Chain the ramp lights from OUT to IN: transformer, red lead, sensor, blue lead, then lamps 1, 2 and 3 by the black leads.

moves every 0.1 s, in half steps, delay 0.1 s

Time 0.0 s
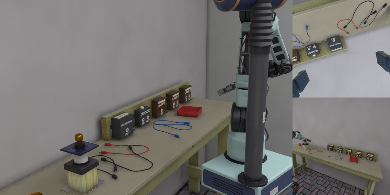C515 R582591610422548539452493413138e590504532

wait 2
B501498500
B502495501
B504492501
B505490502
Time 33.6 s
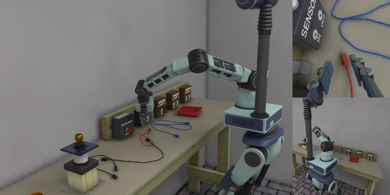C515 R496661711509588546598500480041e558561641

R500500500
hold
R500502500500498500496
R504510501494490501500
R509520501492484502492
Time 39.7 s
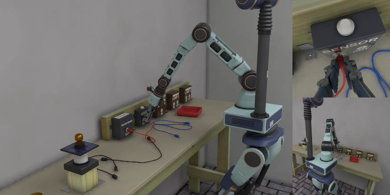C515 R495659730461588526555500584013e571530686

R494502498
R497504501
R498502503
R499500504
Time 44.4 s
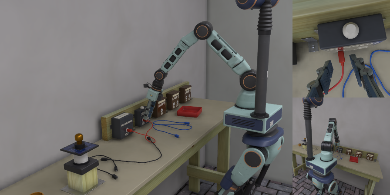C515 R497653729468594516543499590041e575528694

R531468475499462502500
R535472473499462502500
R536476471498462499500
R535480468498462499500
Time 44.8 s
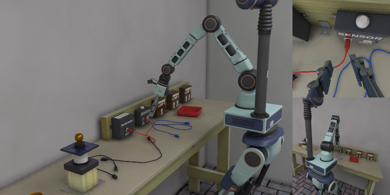C515 R505646722464593505512499599041e590519703

R536486467499462502500
R541488467499462502500
R542494465497462501500
R543496461497462501500
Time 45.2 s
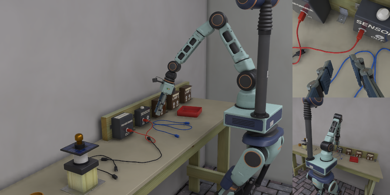C515 R513644716463593496486499599041e597517707

R543500461497462501500
R543504461499462502500
R541506463499462502500
R539504463497462501500
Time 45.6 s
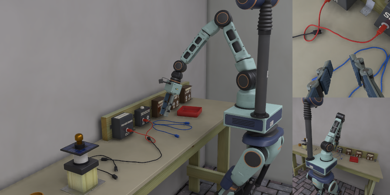C515 R524644707466593484456499590041e607516714

R535504465497462501500
R533504469497462501500
R529504471497462501500
R525506473499462502500
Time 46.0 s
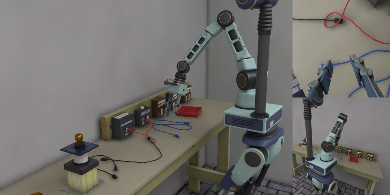C515 R531645699472592474432500573041e611518720

R521506475499462502500
R518506476497462501500
R515506481497462501500
R511506483499462502500
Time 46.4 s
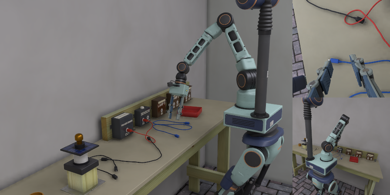C515 R535647695480592466414500551041e611521726

R507506486499462502500
R503506488500462500500
R502508489498462499500
R501510491497462501500
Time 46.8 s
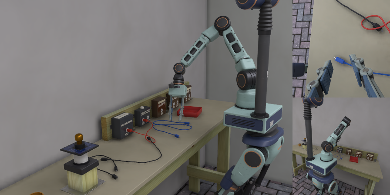C515 R536648692490592461403500524041e608527731

R502512494497462501500
R502514494500464500500
R500514493500462500500
R498516496499462502500
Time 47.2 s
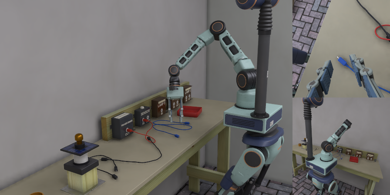C515 R536651690502591459400500494041e602533736

R497516498497464501500
R497518498498462499500e463530505
R497520498500462500500
R497518501500464500500
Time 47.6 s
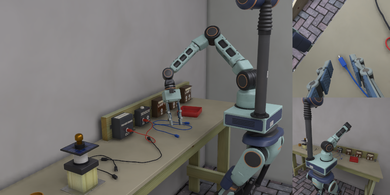C515 R536654690513591460405500470041e596539738

R497514501500470500500
R497514501500478500500
R498510499500484500500
R499506502500490500500
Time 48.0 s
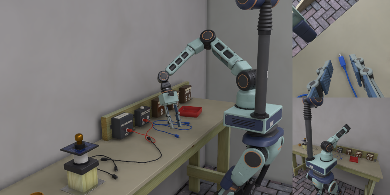C515 R535657690521590463413500451041e590545738

hold
R500500500
hold
hold
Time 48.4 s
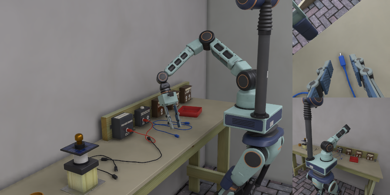C515 R535657690522590463414500448041e588546738

R500524500500496500496
R502546501498494499492
R503548499498494499500
R504532498500498500496
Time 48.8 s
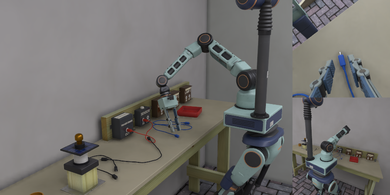C515 R535664691524590463416500446033e586549739

R502520497
R501514498
R500508500
hold
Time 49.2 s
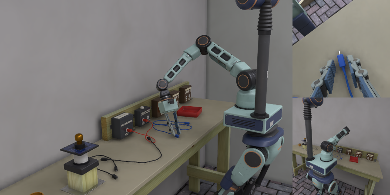C515 R535668690524590464416500445029e584552740

hold
R500500500500498500471
hold
hold
hold
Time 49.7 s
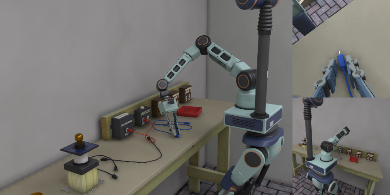C515 R535668690524590464417500445015e584553740

hold
hold
hold
hold
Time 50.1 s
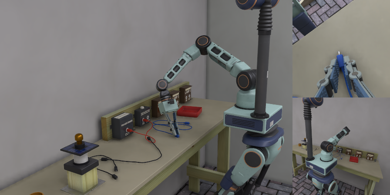C515 R535668690524590464417500445013e584553740

R500480500500516500500
R497460501500532500500
R499452502500536500500
R496454502500538500500
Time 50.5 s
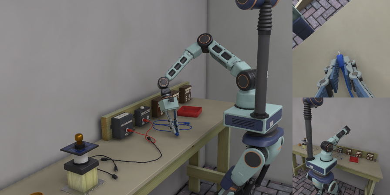C515 R535663690518590461409500458013e590546739

R495454504498540499500
R496456507498538499500
R494456508500538500500
R493458510500538500500
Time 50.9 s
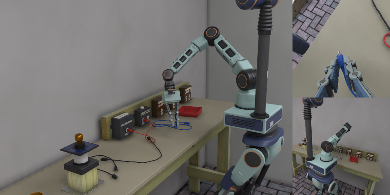C515 R534653691506590457401500486013e599536737

R492460512498538499500
R491464513498538499500
R489466517500538500500
R490468519500538500500
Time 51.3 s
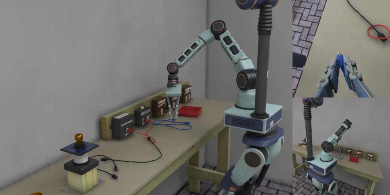C515 R533645694493590457401500515013e608528733

R486474524500538500500
R485478531500538500500
R482482534500538500500
R481486536500538500500
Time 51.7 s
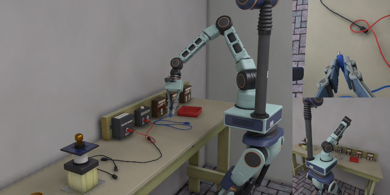C515 R530640699483590460408500540013e612524730

R481490536500538500500
R481492536500538500500
R483494537500538500500
R483496537500538500500
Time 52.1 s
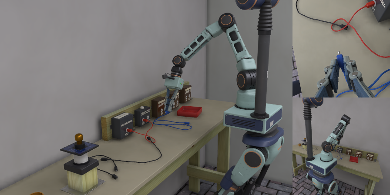C515 R526637707471590468426500567013e615520725

R484500535501540498500
R484502532501538498500
R484504532500538500500
R482504534502538501500
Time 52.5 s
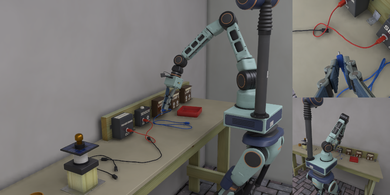C515 R522637715463590478448500586013e614518721

R484506532503538499500
R485510531501540498500
R486514529500540500500
R485516526500538500500
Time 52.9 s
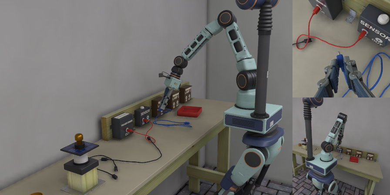C515 R518638722458590490476500597013e610516715

R486520524501538498500
R486524522501538498500
R486528522503538499500
R486530522503538499500
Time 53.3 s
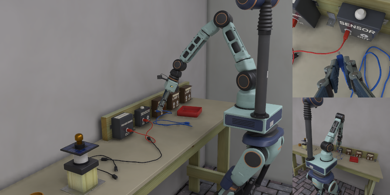C515 R515643727456590502505500600013e601516709

R486532517501538498500
R486534517501540498500
R486534517503540499500
R486534515503538499500
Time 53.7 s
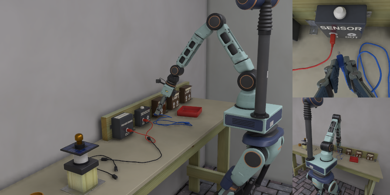C515 R512649730459590512530500596013e592518702

R489530509503530499500
R492524509502524501500
R494518506502516501500
R496512502500510500500
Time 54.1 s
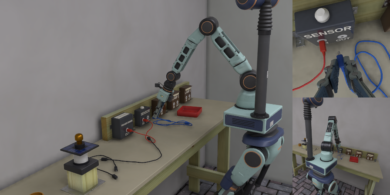C515 R509656733463590523553500585013e579524691

hold
hold
hold
R497500512
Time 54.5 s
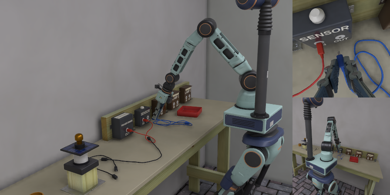C515 R509657733464590524556500583013e578524690

R492498523
R486498524
R484498521
R485500516
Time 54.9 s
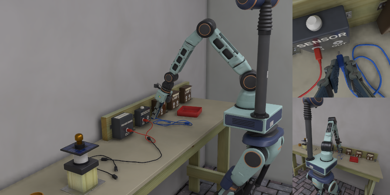C515 R507657737464590524555500583013e578525692

R485504512
R485506509502500501500
R487506508
R486504510
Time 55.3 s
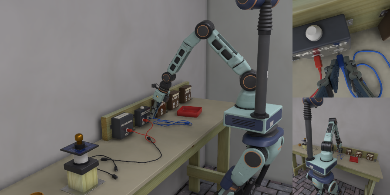C515 R503658740464590525555500583013e575528694

R483500511
R480500513
R477502513502500504500
hold
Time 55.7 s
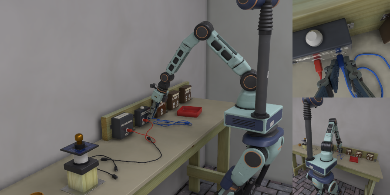C515 R502658741464590524555499583013e574529695

R485500509
hold
hold
R481500511
R476500515
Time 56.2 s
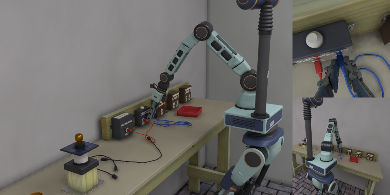C515 R502658741464590524556499583013e574529695

R472500517
R471500519
R471502519504500508500
hold
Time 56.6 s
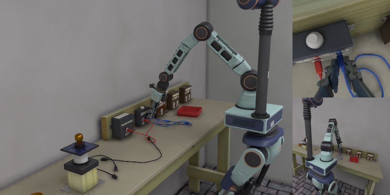C515 R502658741465591524556499583013e574529695

hold
R486500510502500504500
R499500502499500502500
R503500499500500500500
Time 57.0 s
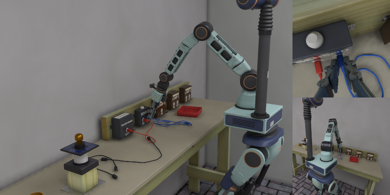C515 R502658741465591524555500583013e574529695

hold
hold
hold
hold
R503500499500500500528
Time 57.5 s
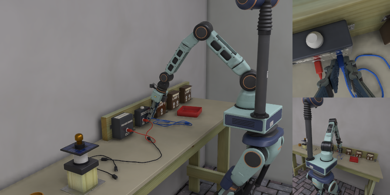C515 R502658741465590524555500583013e574529695

hold
hold
hold
hold
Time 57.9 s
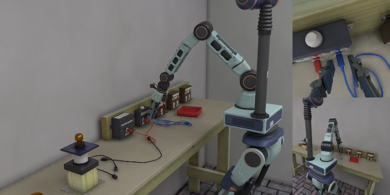C515 R502658741465590524555500583039e575529695

hold
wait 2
R511484495500514500500
R522468488500530500500
R527462482502536501500
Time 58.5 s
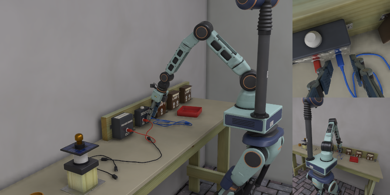C515 R503657741466591525559500581041e575528692

R530464484502538501500
R533468486502540501500
R533470486503540499500
R535476487503538499500
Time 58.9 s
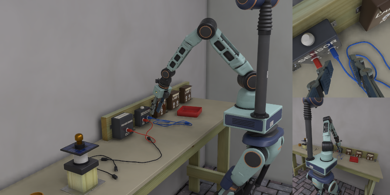C515 R510649738473590534579501561041e576525674

R538480486503538499500
R539484488503538499500
R539486488502538501500
R541490489500538500500
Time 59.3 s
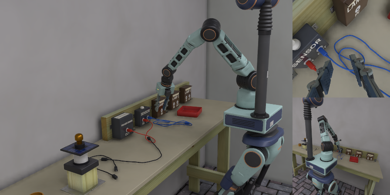C515 R518645735484590541593500536041e577526659

R544494491501538498500
R544500491503538499500
R546502492503538499500
R548502493500538500500
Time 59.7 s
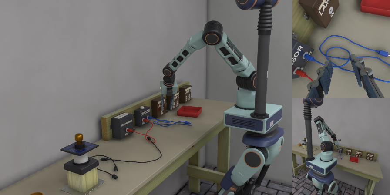C515 R529644732498590545600500504041e577530647

R545504494500538500500
R544504495501538498500
R541506496501538498500e483530475
R537506498500538500500
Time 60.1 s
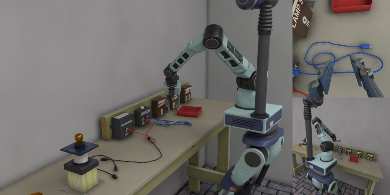C515 R539644731511589544597500475041e576535641

R535504501501538498500
R532504502501538498500
R528506504500538500500
R526506508500538500500
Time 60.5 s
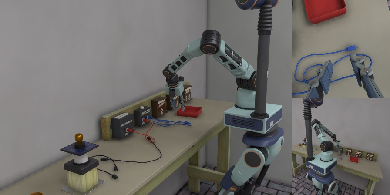C515 R546645731523589539586500448041e571540640

R525506509501538498500
R521506512501538498500
R517504514501538498500
R513504516500538500500
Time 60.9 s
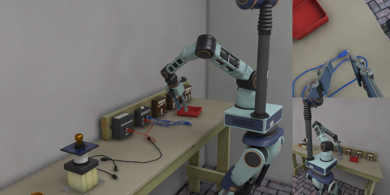C515 R551647733535589531567500426041e565546644

R512506515500538500500
R511508517500538500500
R508508517500538500500
R507510514501538498500
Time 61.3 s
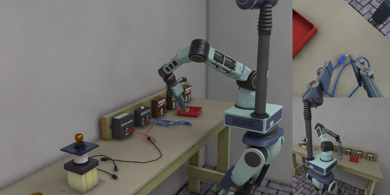C515 R554648736541588521546500411041e560550650

R504512512501538498500
R505512511500538500500
R505512511500538500500e477528538
R502514508500536500500
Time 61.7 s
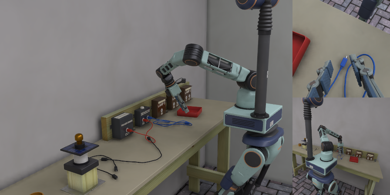C515 R555650739547588509518500402041e554556658

R499516509500538500500
R500516507500538500500
R500516507500538500500
R497516505500538500500
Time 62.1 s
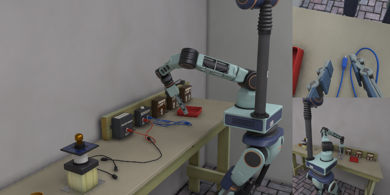C515 R555653741548588495490500401041e550562667

R498518503500536500500
R499516502500530500500
R499512502500522500500
R499508502500516500500
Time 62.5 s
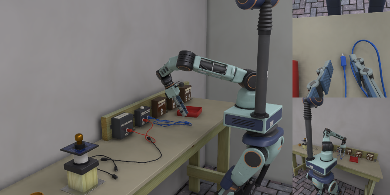C515 R554656742545587483464500407041e548566676

R497504501500510500500
hold
hold
hold
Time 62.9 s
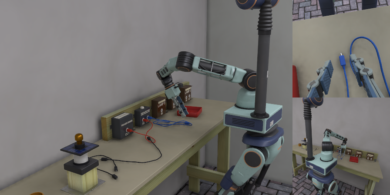C515 R554657742544587479456500410041e548567678

R506526499499502502496e495516504
R510550499499504502492e491530506
R510550499500504500500
R507536497500502500496
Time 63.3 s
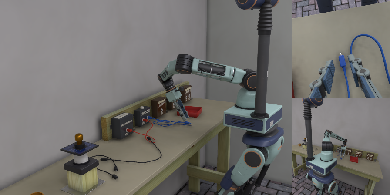C515 R555664742543587478454500411033e547570679

R504524498
R503514499
R501508498
hold
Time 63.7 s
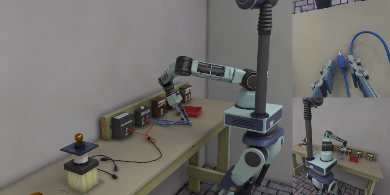C515 R556669741543587477454500411029e546573680

R501502498500500500471
hold
hold
hold
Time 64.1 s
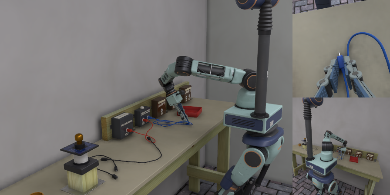C515 R556669741543587477454499411013e546573680

hold
hold
hold
hold
R504482501500484500500
